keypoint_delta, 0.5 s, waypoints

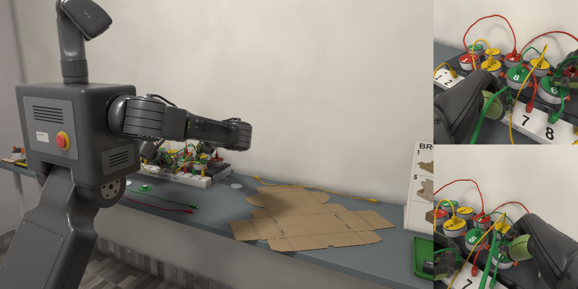R -84 429 1400, -38 83 40, 33 -29 90, 0, tips 17 37 124, 16 58 125, 7 45 62, -10 43 55, -22 42 51. L -191 485 1390, 59 78 21, 23 9 -97, 9, tips 15 -30 124, 15 -64 125, 7 -44 74, -10 -40 66, -21 -39 59. Base. Camera 1339, 0 26 97, 100 0 0

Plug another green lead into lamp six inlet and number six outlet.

R501504500t502517494i503485494m500500500r500500500l501500501 L501500501500501495498501504t500501500i500499500m500500499r500500500l500500500 B500500500
